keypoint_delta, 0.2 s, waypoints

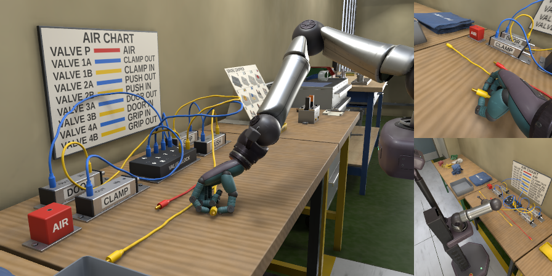R 8 370 762, -6 88 -48, -99 0 13, 8, tips 18 30 106, 18 63 107, 6 44 74, -10 40 66, -21 39 60. Base. Camera 366, 0 24 97, 100 2 0

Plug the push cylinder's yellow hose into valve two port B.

R500501500496500500505500499t500501500i500496500m500500500r500500500l500500500 B500500500
